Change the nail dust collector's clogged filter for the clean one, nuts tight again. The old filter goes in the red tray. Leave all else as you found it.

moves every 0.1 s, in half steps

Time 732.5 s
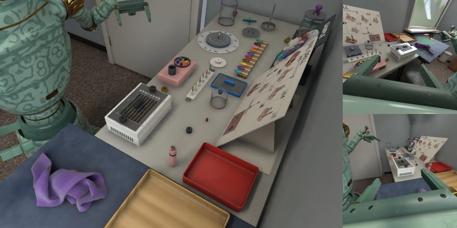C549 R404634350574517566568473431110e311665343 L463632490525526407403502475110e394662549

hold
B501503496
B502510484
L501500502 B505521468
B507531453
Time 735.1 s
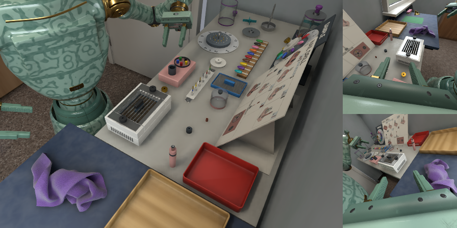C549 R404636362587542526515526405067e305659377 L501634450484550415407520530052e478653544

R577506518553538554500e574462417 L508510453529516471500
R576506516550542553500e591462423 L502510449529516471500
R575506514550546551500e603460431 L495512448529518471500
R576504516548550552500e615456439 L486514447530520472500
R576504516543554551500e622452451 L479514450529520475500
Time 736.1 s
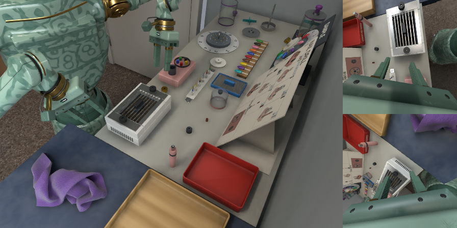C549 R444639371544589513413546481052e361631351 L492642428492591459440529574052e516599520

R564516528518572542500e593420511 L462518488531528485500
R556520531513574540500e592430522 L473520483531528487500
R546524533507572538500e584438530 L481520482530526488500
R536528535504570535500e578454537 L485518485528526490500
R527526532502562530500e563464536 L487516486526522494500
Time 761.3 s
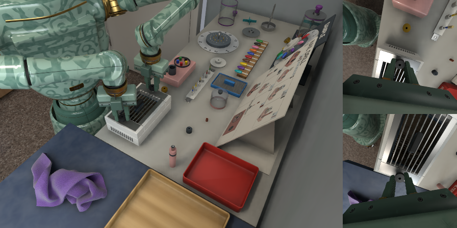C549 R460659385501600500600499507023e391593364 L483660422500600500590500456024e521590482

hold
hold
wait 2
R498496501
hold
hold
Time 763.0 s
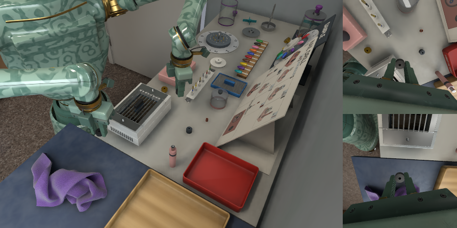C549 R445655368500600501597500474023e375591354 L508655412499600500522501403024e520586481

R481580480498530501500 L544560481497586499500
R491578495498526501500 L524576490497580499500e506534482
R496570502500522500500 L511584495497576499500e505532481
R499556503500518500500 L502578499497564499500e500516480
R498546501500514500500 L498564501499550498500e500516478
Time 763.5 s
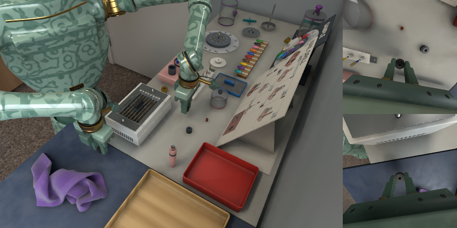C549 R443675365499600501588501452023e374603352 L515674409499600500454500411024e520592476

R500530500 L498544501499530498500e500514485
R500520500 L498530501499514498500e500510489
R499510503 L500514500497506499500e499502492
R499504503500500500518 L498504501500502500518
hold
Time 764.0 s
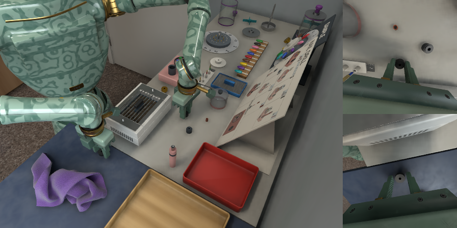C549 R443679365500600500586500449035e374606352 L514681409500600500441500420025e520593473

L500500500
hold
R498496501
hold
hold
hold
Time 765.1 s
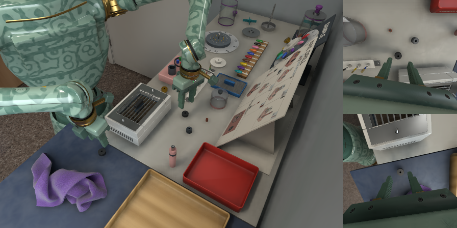C549 R444661366509599514586499449041e369600350 L514664408495599491425490435042e520587480

R531404543542502476490 L493396505471560508500e502492571
R551428570541502474500 L491404525467564505500e500502587
R564458586539502475500 L484418546464566502490e498522603
R573478595536500478500 L479442569461564499500e492550620
R572490593533500480500 L476466588462560497500e483578631
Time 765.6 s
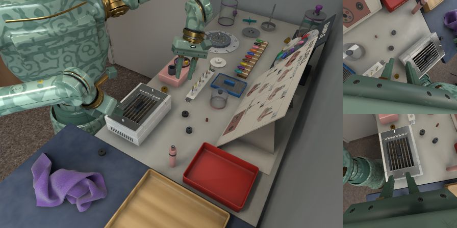C549 R459647386528584546586500448031e371606350 L510643419481592466403477492032e519591506

R561496583527502482500 L474484598463556494500
R550496568522502486500 L473494600464552491500
R535498548518502490500 L471500597464548491500
R522498532512500493500 L475500591466544491500
R511500515 L478500577472536490500
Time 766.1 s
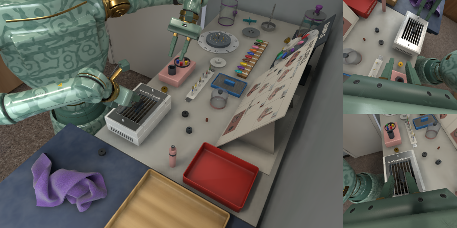C549 R469646399536573558585500447031e378616354 L504641442470581449408489537032e506621536

L482498560479528491500
L486500545484518494500
L491500530490512496500
L495500515
hold
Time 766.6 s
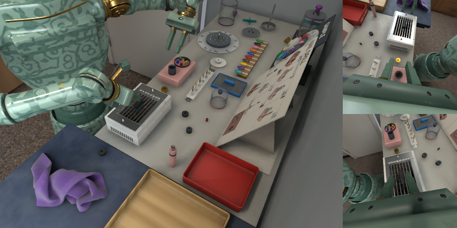C549 R469646400536572559585500447031e378616354 L501641452466575443415501552032e496632543

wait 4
L500500500
hold
L501500502
L501500502
L500500500
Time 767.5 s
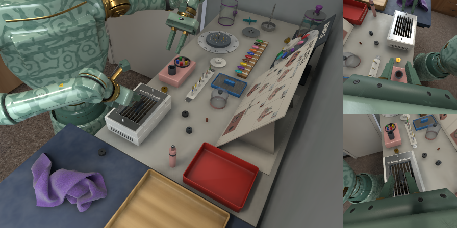C549 R469646400536572559585500447031e378616354 L501641452466575444415500552032e496632543

hold
R499502503
R504518509
R510536518502500499500
R510544520
R507544517
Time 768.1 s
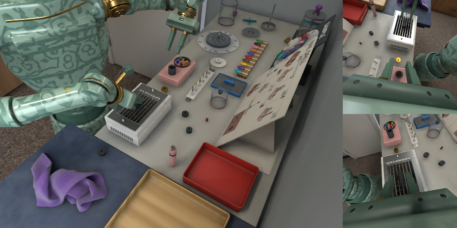C549 R471651402536572559585500448031e380620356 L501641452466575444415500552032e496632543

R504536514
R503528507
R502516504
hold
hold
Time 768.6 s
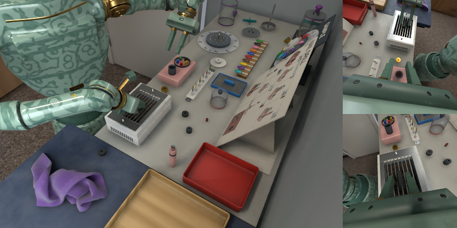C549 R472659404537572559585500447031e381624357 L501641452466575444415500552032e496632543

R498498501499500498493
hold
hold
R500498500500500500493
hold
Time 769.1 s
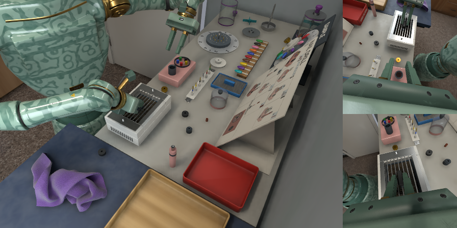C549 R472659404537572559585499447017e381624357 L501641452466575444415500552032e496632543

R500498500500500500493
hold
R498500501500500500496
hold
R498500501500500500496
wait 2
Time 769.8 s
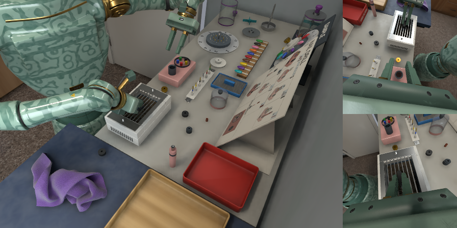C549 R472659404537572559585499447011e381624357 L501641452466575444415500552032e496632543

R500480500
R499460498
R492442486
R482442467
R468458435502500499500
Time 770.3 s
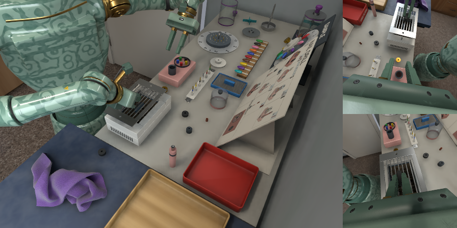C549 R470649401537572559585499447011e379618355 L501641452466575444415500552032e496632543

R456482410
R450496397
R448498398
R449498400
R449500400
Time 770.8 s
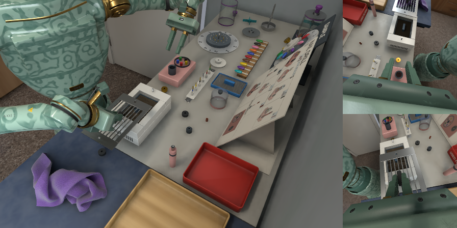C549 R459647378537571560585500447011e365615349 L501641452466575444415500552032e496632543

R452500401
R454500406
R460500419
R467500436
R478498457
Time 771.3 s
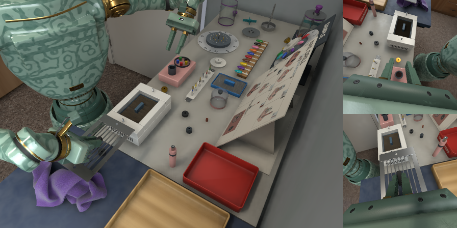C549 R447647353537571560585499448011e359613347 L501641452466575444415500552032e496632543

R487498473
R495500487
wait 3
R498498501
hold
hold
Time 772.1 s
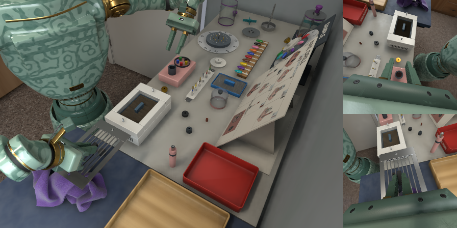C549 R445647349537571559585499447011e359612347 L501641452466575444415500552032e496632543

L498500494498500501500
L495502489499502503500
L492504482497502503500e509506490
L490504476497500503500e510516483
L488504470497500503500e514516477
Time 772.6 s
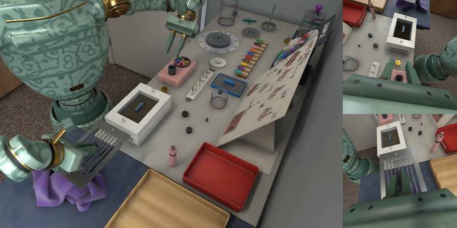C549 R445647349537571560585500447011e359612347 L500642449464574443415499553032e498633540

L485504463495502504500e517516473
L480506458495502504500e520514470
L478506453496502506500e521512467
L475504452496502506500e522514460
L471502451497504503500e524510459
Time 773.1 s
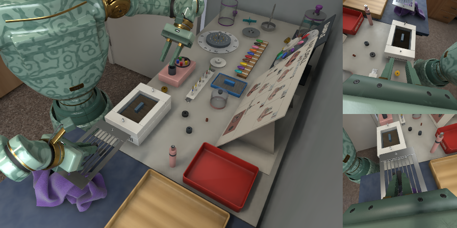C549 R445647349537571559585499447011e359612347 L495643437460570441416497555032e504636532

L468502449496504502500e525506457
L467500447496504502500e527502456
L466500449e526498454
L465500452500502500500e526492454
L464498456500502500500e525486457
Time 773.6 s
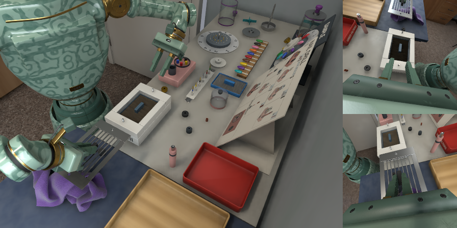C549 R445647349537571559585499447011e359612347 L485644422456569442418497558032e511635520

L466500460500502500500e524482459
L469502463501502497500e523478462
L472502469501500497500e519474464
L476504473501498497500e516472471
L480506478502498495500e516470476
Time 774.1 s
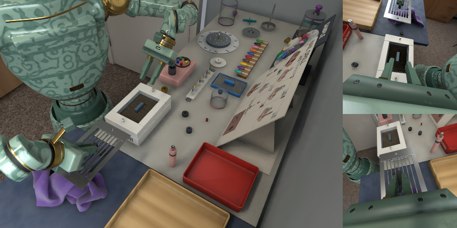C549 R445647349537571560585499447011e359612347 L477645413457571444419497559032e517629510

L483506481502496495500e515468479
L487504486503496497500e513470484
L493506488503496497500e510470487
L496506491503496497500e508474492
L498506494501494497500e505476496
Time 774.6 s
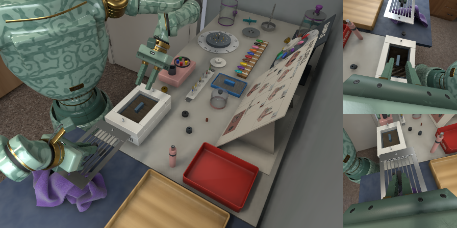C549 R445647349537571560585499447011e359612347 L475647409461574445417499556032e520622506

L498504496501494497500e504478494
L499504498501496497500e503480497
L499502498e503484501
L500500500502498499500e503488501
L500502500502498499500
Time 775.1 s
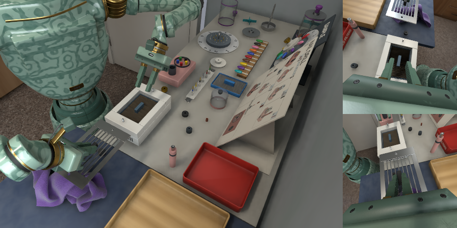C549 R445647349537571560585499447011e359612347 L475648408465575444415500553032e521617505

hold
hold
hold
hold
L494514496
L489532489
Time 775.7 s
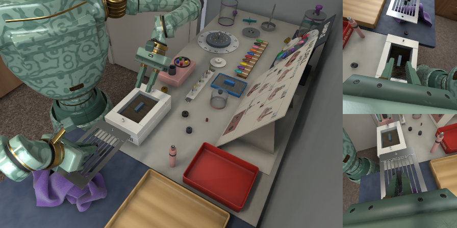C549 R445647349537571560585499447011e359612347 L475649407465576444415500553032e521618504

L487546484497500499500
L484552483
L486546487
L490540491
L495530493
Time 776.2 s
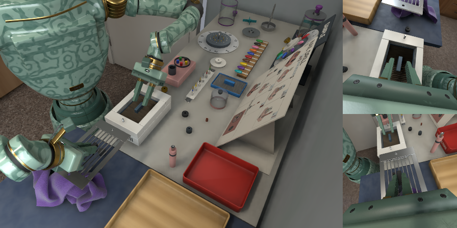C549 R445647349537571560585499447011e359612347 L471662403465575444415501553032e521624500

L497522497
L497512499
hold
hold
L501498502500500500494
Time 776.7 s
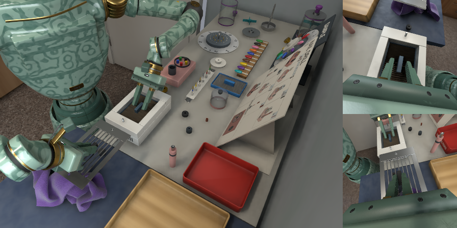C549 R445647349537571560585499447011e359612347 L470665402465575444415501553032e520625499

hold
L500498500500500500494
hold
L498498501500500500494
hold
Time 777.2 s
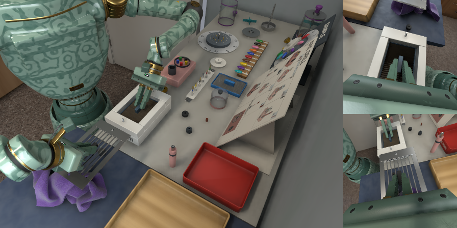C549 R445647349537571560585499447011e359612347 L470665402465575444415500553014e520625499

L501500502500500500495
hold
hold
hold
L501480502499500498497
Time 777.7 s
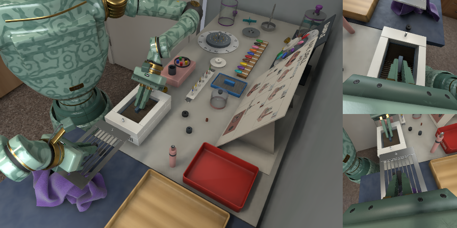C549 R445647349537571560585499447011e359612347 L470665403465575444415500553011e520625499

L499458503500500500497
L498442501502494499497
L504438498506486500497
L526436480513472499504e510472461
L548440460519460499500e509468440
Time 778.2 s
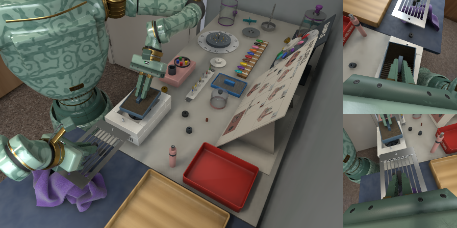C549 R445647349537571559585499447011e359612347 L473651401472578444410498544011e522620495

L567452443519456499500
L575464436516456497500
R499498503 L581470434512456497500
L582472431509456496500
L582474431507456495500
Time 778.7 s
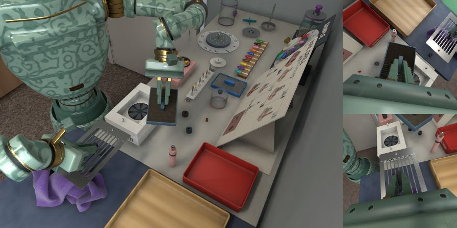C549 R445647349537571559585500447011e359612347 L493642384494586449400496505011e522614477

L582478431507458495500
L583484430504456494500
L585490429501454493500
L585500429499450492500
L585510429496448491500
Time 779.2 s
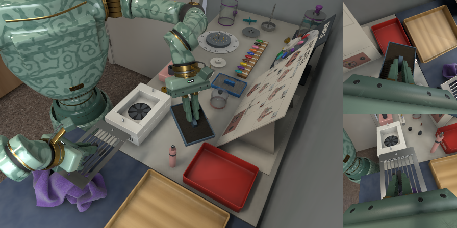C549 R445647349537571559585499447011e359612347 L518639364521587456409502459011e517608460

L584524432494446490500
L578540437491448489500e466502439
L571554442488452488500e464500441
L563558450486456488500e462502446
L548560465485460489500e468508455
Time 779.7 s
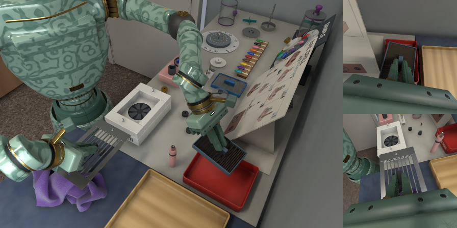C549 R445647349537571559585500447011e359612347 L537651348547581464436503423011e508608442

L529556481485464489500e475512467
L515546494490474491500e483512481
L506534498493484494500e488510488
L500518500
L498504501497498499500
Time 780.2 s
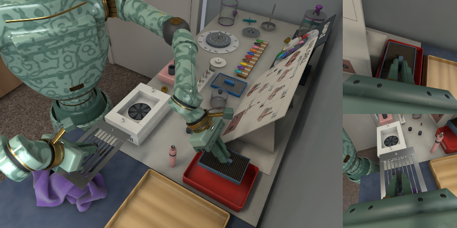C549 R445647349537571560585499447011e359612347 L539660346557575467450500414011e504610437

hold
L499498503
hold
hold
L491514499503504501500
L485530495503506501500e495504498
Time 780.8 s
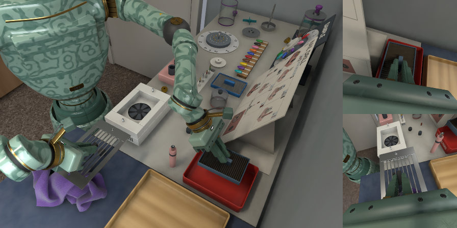C549 R445647349537571560585499447011e359612347 L539661346556576467449500414011e504611437

L488546496e494510496
L496548500500502500500
L499544503
L498534501
L496526502
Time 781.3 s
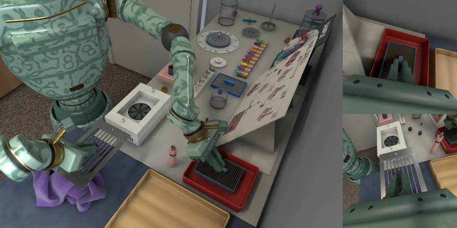C549 R445647349537571560585500447011e359612347 L537673346555576466447500415011e502616436

L498518501
hold
L499502503500500500517
hold
hold
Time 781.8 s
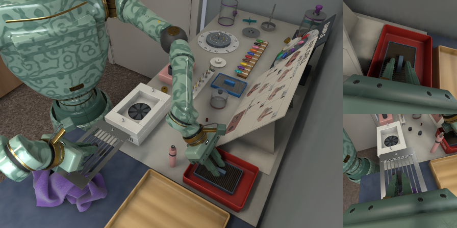C549 R445647349537571560585499447011e359612347 L537675346556576466447501415028e502617436

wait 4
L501496502
hold
hold
hold
L498472501
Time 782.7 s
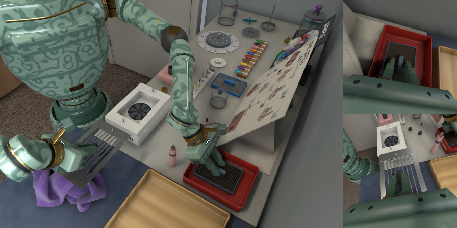C549 R445647349537571560585499447011e359612347 L537675346556576466447500415028e502617436

L499446503
L500418506
L500406515
L507420547
L513450583500498500504
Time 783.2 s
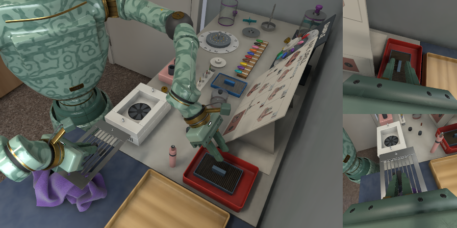C549 R445647349537571560585499447011e359612347 L538656350556575466447501415028e507606442

L520478604
L520492611
L519500611
L519500611500498500500
L519502611
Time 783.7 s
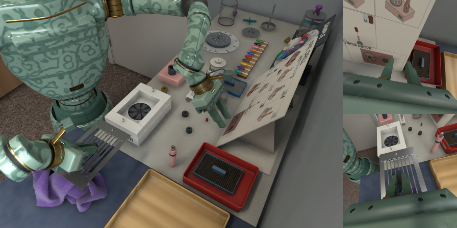C549 R445647349537571560585500447011e359612347 L543653378556575466448500415032e520602469

L520502611
L520500611
L519500611
L519502613500498500500
L519502613499498498500
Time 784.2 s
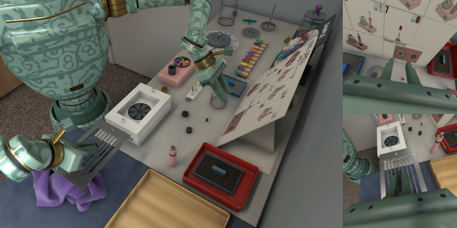C549 R445647349537571560585500447011e359612347 L548653404556575466448500414032e522604499

L520500611
L519500611
L519500611
L520500609
L520504609500498500500
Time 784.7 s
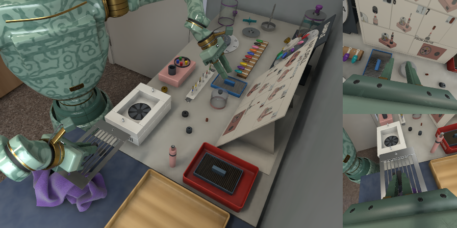C549 R445647349537571560585499447011e359612347 L553653433557575466449500414032e513609528

L517510601e442524585
L513520583e451524564
L510532561e462518544
R500496500500500500500 L506532534499498498500
L502530514
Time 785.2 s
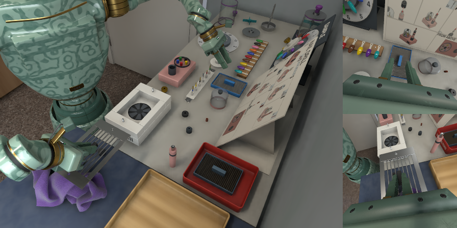C549 R445647349537571559585499447011e359612347 L557659456558574466450500414032e501613543

L501518502
R498498501
hold
hold
hold
L498500501
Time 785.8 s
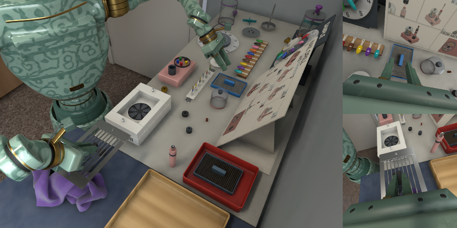C549 R445647349537571559585500447011e359612347 L557662456558574467450500413032e501613543

hold
L504510494500502500500
L513530484502504499500
L519546477502504499500
L520552476502504499500
